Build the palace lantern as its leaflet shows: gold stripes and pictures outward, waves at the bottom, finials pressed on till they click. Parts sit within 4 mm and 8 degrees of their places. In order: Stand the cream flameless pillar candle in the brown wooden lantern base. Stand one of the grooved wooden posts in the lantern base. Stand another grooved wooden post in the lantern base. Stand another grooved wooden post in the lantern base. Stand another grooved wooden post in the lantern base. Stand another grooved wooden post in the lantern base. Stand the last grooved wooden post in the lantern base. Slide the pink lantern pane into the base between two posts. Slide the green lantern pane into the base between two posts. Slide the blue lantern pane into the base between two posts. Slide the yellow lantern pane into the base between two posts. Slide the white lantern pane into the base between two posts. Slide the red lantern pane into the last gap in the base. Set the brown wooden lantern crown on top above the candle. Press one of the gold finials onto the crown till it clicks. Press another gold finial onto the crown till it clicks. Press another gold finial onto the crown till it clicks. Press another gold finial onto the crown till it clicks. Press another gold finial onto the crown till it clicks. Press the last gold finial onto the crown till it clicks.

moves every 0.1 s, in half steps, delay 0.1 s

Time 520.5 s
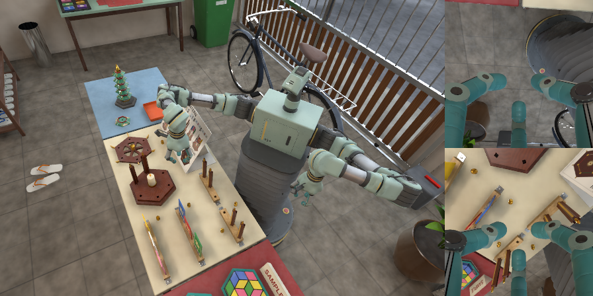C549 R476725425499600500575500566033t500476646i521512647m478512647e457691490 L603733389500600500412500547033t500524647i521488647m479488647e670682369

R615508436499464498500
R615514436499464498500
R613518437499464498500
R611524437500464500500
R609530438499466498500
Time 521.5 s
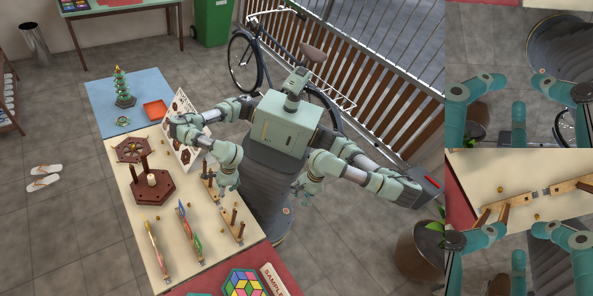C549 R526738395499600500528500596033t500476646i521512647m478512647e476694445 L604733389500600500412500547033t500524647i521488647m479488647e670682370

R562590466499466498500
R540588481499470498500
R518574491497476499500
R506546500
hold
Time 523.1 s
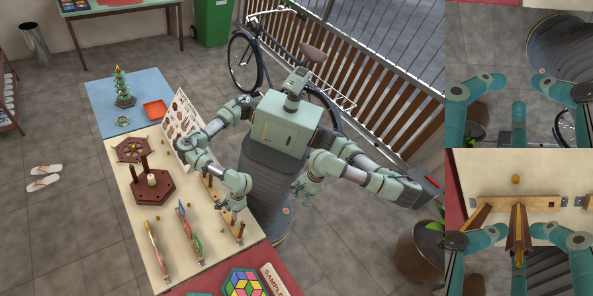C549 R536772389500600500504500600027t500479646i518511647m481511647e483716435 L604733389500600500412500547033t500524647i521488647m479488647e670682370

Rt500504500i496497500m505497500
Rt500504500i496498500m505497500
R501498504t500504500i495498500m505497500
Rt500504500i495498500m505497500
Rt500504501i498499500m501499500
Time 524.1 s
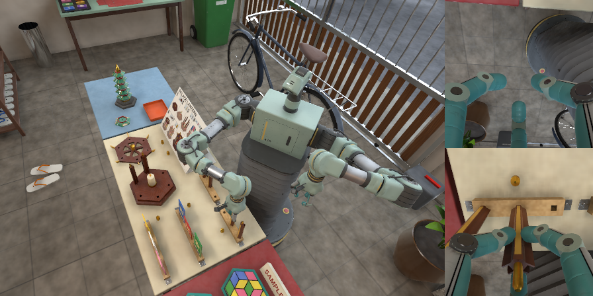C549 R536776389500600500504500600009t500488645i511505645m489506646e483720435 L604733389500600500412500547033t500524647i521488647m479488647e670682370

hold
Ri471486477
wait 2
R499498503
R497498503
hold
R497498503
hold
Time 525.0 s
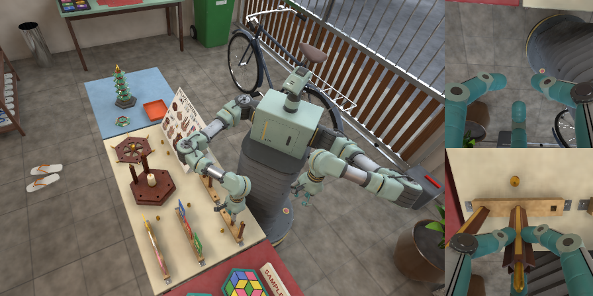C549 R536776389500600500504500600008t500488645i510505645m489506646e483720435 L604733389500600500412500547033t500524647i521488647m479488647e670682369

hold
R499466503500498500500i470487478
R496432506500496500500
R484406514498494501500
R470402528500490500500
R450406542500488500500
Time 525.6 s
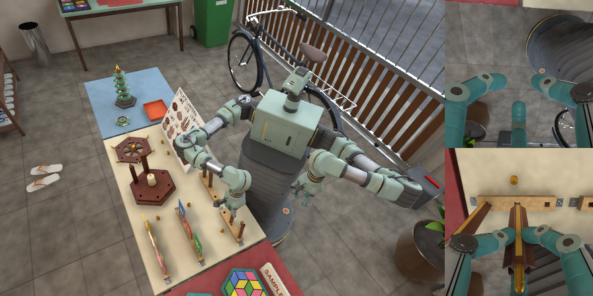C549 R534764390500600500501500600008t500488645i510505645m489506646e482713436 L604733389500600500412500547033t500524647i521488647m479488647e670682369

R430414554500486500500
R415428559500486500500
R405438561500488500500
R398448559500488500500e444470591
R394456559501488502500
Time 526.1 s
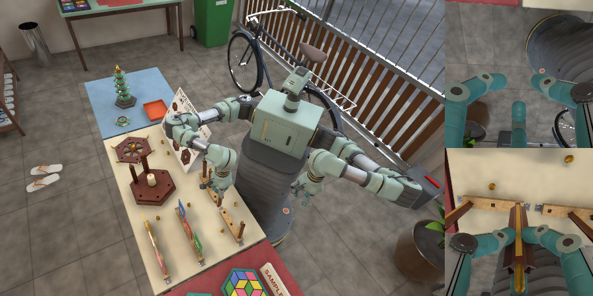C549 R517747402500600499491501600008t500488645i510505645m489506646e470700450 L604733389500600500412500547033t500524647i521488647m479488647e670682370

R389464556503486501500
R387468551503486501500t500521487i470488478
R383474546500488500500
R381480542500488500500
R380486538500488500500
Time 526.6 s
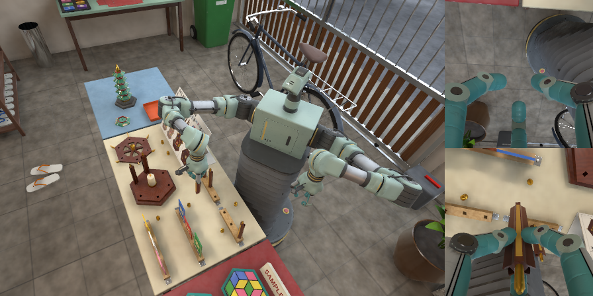C549 R491740414500600500481500598008t500488645i510506645m489506646e460694473 L603733389500600500412500547033t500524647i521488647m479488647e670682370

R378490533501486502500
R376496527501486502500
R376500523501486502500
R377504518501488502500
R377510514501488502500
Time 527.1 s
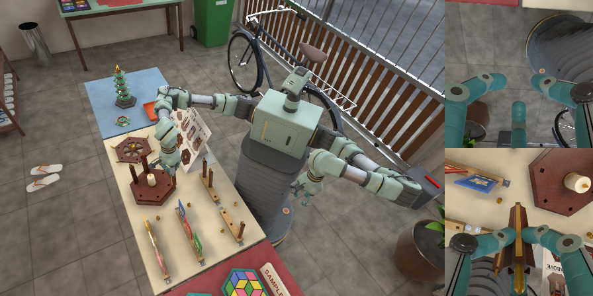C549 R463739420500600500471500596008t500488645i510506645m489506646e457693488 L603733389500600500412500547033t500524647i521488647m479488647e670682370

R378516509498486501500
R377524503498486501500
R382536497499486503500
R388546493501486502500
R409556491501486502500
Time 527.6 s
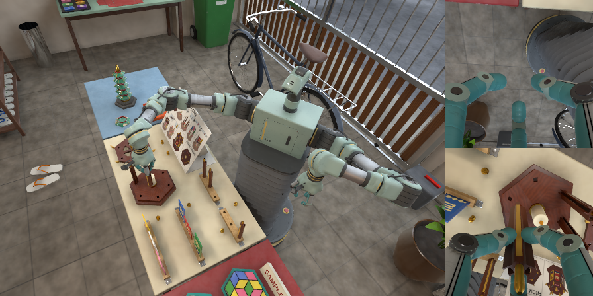C549 R434745421501600500461500592008t500488645i510506645m489506646e456694489 L603733389500600500412500547033t500524647i521488647m479488647e670682370

R433560491499488503500
R461562493499488503500
R482556496499490503500
R496536500
hold
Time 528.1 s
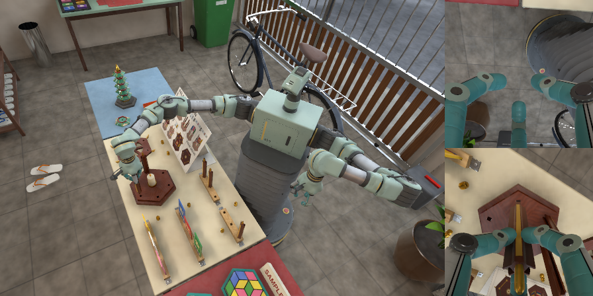C549 R422759420500600500453500588008t500488645i510506645m489506646e456701482 L603733389500600500412500547033t500524647i521488647m479488647e670682370

Rt499520487i470489478m532482473
hold
hold
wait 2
R506498500
hold
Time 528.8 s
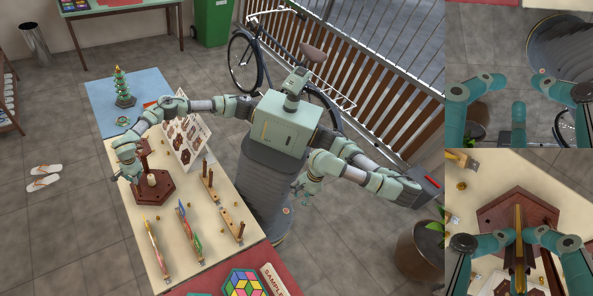C549 R422760420500600500453500588008t500488644i510506645m489506646e456702482 L603733389500600500412500547033t500524647i521488647m479488647e670682370

hold
hold
R503496503t499519488
R504500505
R505504507
R505508507
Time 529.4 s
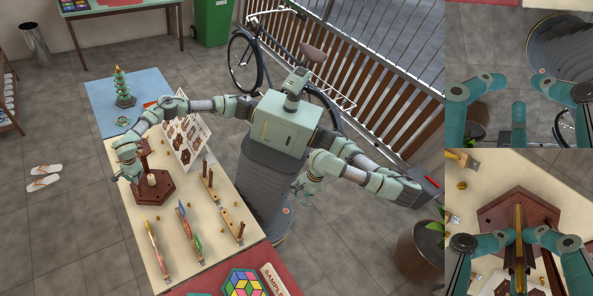C549 R422761420500600500453500588008t500488644i510506645m489506646e456702482 L603733389500600500412500547033t500524647i521488647m479488647e670682370

R505508507
R505508507
R505508507
R505508507
R504508505
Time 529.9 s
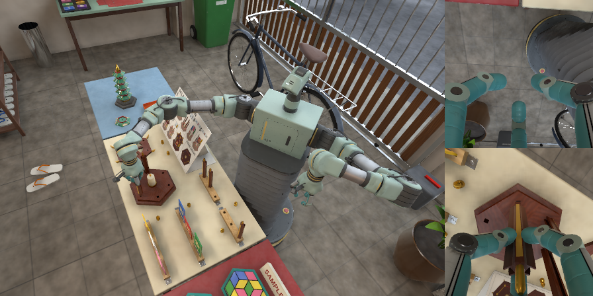C549 R423763421500600500453500588008t500488644i510506645m489506646e456703484 L603733389500600500412500547033t500524647i521488647m479488647e670682370

R503510503
R503510501
R503512501
R503510501t499519489i471489479m532482472
R503510501
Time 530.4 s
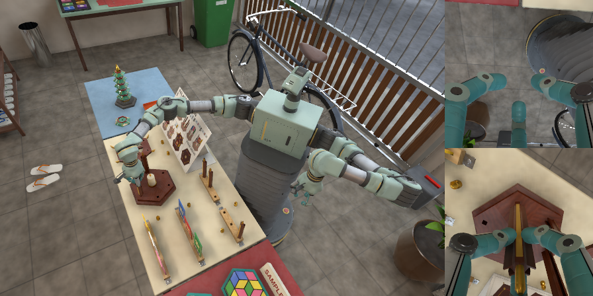C549 R423767422500600500453500588008t500488644i510506645m489506646e455705484 L603733389500600500412500547033t500524647i521488647m479488647e670682370

R503510503
R503510503
R503510503
R503506501
Rt499519489i471490479m533482472
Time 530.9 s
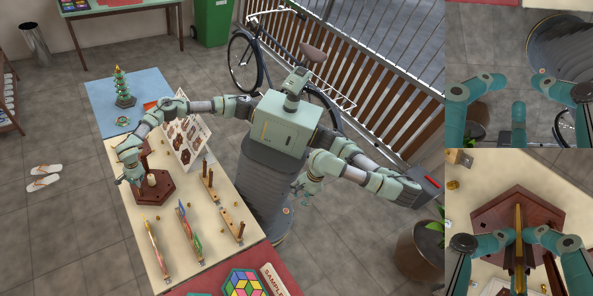C549 R423769422500600500453500588008t500488645i510506645m489506646e455707485 L603733389500600500412500547033t500524647i521488647m479488647e670682370

Rt499519489
Rt499519489
Rt499519489
Rt499516491i474491483m529484477
Rt500507496i488496494m513493492
R503498501t500499500i501500500m500500501
Rt500498500i502501500m499501500
Rt500497500i502502500m498501500
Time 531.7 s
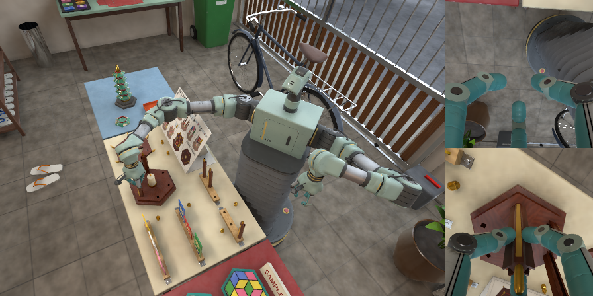C549 R423769421500600500453500588012t500486645i511506646m487507647e455707484 L603733389500600500412500547033t500524647i521488647m479488647e670682370

Rt500497500i503502500m498502499
Rt500492500i507505500m493504499
Rt500493501i507504501m493504500
Rm495503500
Rt500498501
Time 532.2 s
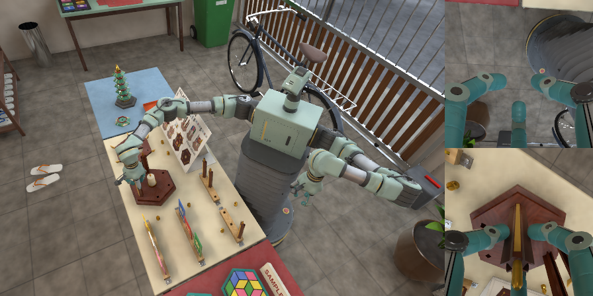C549 R423770422500600500453500588027t500478645i518511646m481511646e455707484 L603733389500600500412500547033t500524647i521488647m479488647e670682370

Rt500499501
R501480502
R501448502
R503414501
R505388502500502500500
R515384499500506500500t500499500i502501500m499501500
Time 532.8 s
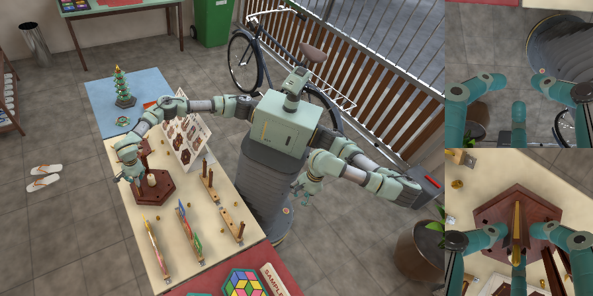C549 R422763422500600500453500588030t500477647i520511646m480512646e456703484 L603733389500600500412500547033t500524647i521488647m479488647e670682370

R526396495500508500500
R548414484500510500500
R569424474502512499500t500499500
R592434466502512499500
R606442463500512500500
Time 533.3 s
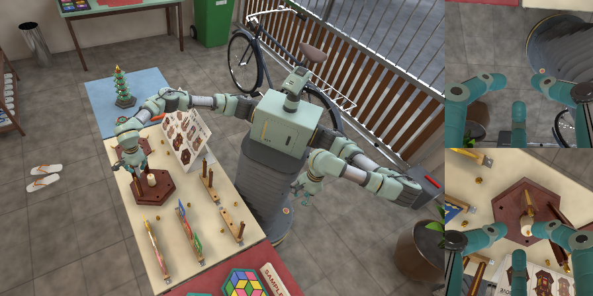C549 R430741419500600500458500591033t500476647i521512647m479512646e458692483 L603733389500600500412500547033t500524647i521488647m479488647e670682370

R613454460500512500500
R617462459500512500500
R619470458500512500500
R621476457500512500500e516496451
R621484457499512498500
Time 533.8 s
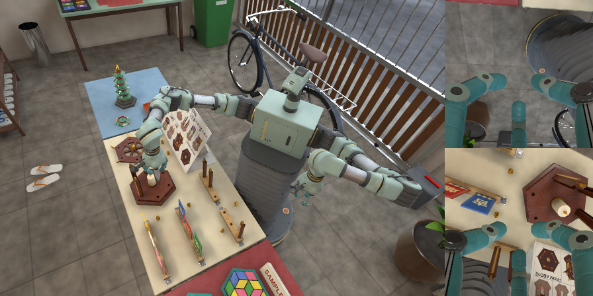C549 R454731409499600500467500594034t500475647i521512647m479513646e461686478 L603733389500600500412500547033t500524647i521488647m479488647e670682370

R621488457499512498500
R619492458499512498500
R621496457500512500500
R621500457500512500500
R620504455499512498500
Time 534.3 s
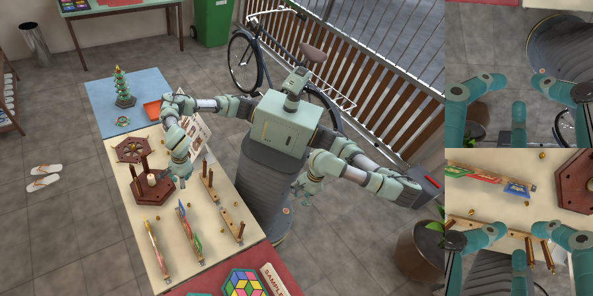C549 R481729399499600500477500597034t500475647i521512647m479513646e465685466 L603733389500600500412500547033t500524647i521488647m479488647e670682369

R618508456499512498500
R617514459499512498500
R617516459500510500500e554522416
R617522459500510500500
R617528459499512498500
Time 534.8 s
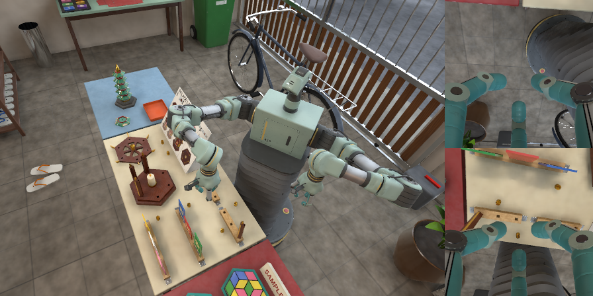C549 R508731388499600500486500599034t500475647i521512647m479513646e475687448 L603733389500600500412500547033t500524647i521488647m479488647e670682370

R613534460499512498500
R609544461499512498500
R604554463500512500500
R593566468498512501500
R576576474498512501500
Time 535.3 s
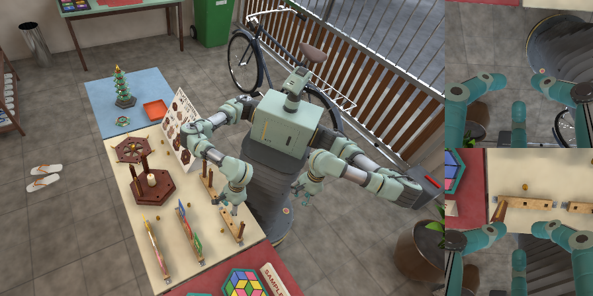C549 R533740378500600501495499600034t500475647i521512647m479513646e490694431 L604733389500600500412500547033t500524647i521488647m479488647e670682370

R551578483497510499500
R530572493499508498500e520564480
R513554500499506498500
R503530503
hold
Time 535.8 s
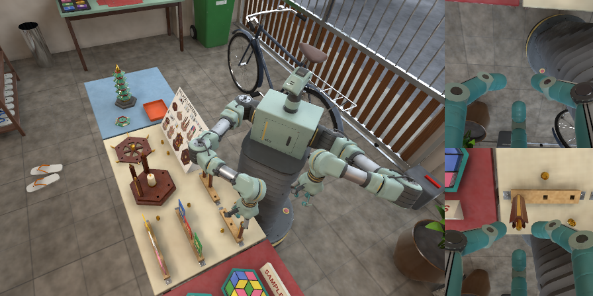C549 R545757374500600501502499600034t500475647i521512647m479513646e497707424 L604733389500600500412500547033t500524647i521488647m479488647e670682370

R499498503
hold
hold
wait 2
R495498504
hold
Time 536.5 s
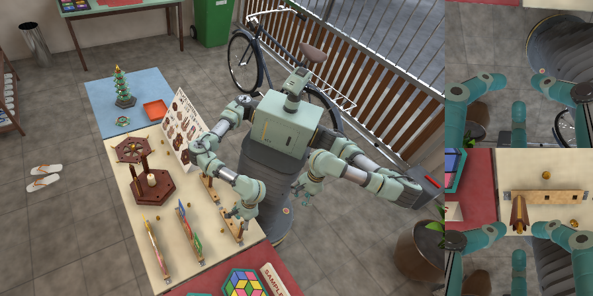C549 R545758374500600500503500600034t500475647i521512647m479513646e497708424 L604733389500600500412500547033t500524647i521488647m479488647e670682370

R495498504
hold
hold
hold
R501512502
R501530502
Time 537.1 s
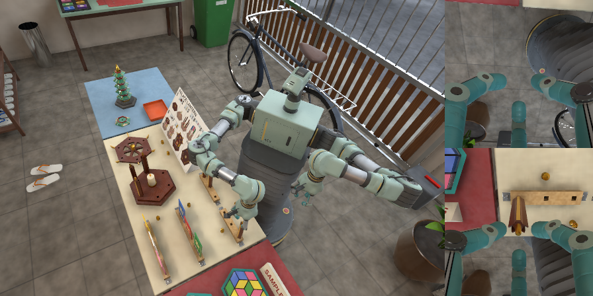C549 R544758374500600500503500600034t500475647i521512647m479513646e496708424 L604733389500600500412500547033t500524647i521488647m479488647e670682370

R499556503
R499570503t500504500i497498500m503498500
R499572503t500505500i496498500m504498500
R499560503t500505500i496498500m504498500
R499536503t500505500i496498500m504498500
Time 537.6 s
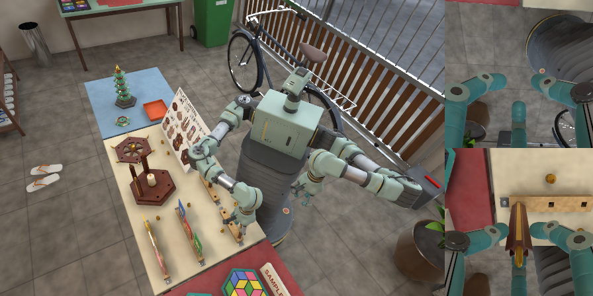C549 R544772374500600500503500600027t500479647i519511647m481511646e496717424 L604733389500600500412500547033t500524647i521488647m479488647e670682370

R500516504t500505500i496497500m504497500
Rt500505500i496497500
Rt500505500i496497500m504497500
Rt500505500i495498500m504498500
Rt500505500i495498500m504498500
